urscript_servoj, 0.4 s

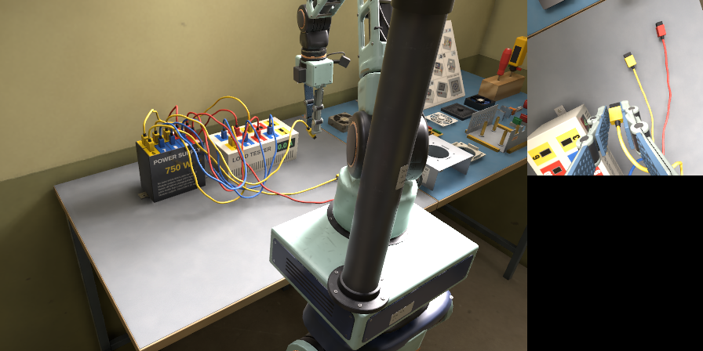R joints 35 34 11 100 -14 52 -95, 456 -232 151, -10 -4 -99, -98 19 9, 20. Torso joints 439. Base. Camera -370 523 717, 67 -49 -55, -56 -82 4
servoj([0.6025, 0.5953, 0.1951, 1.7399, -0.2361, 0.9072, -1.6648])
rq_move(219)
set_torso([0.439])
set_base([0.000, 0.000, 0.0000])

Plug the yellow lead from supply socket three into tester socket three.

servoj([0.7685, 0.7738, 0.3449, 1.4451, -0.0469, 1.0940, -1.9538])
rq_move(235)
set_base([0.000, 0.000, -0.0002])
